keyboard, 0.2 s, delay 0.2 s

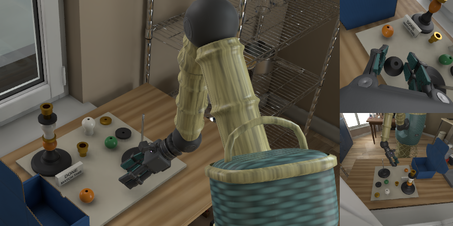R -46 1104 1139, -71 70 1, 1 -1 100, 51. Camera 1191, 4 60 80, 100 -7 0

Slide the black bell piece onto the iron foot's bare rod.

> d21 r41 w22 e3 x10
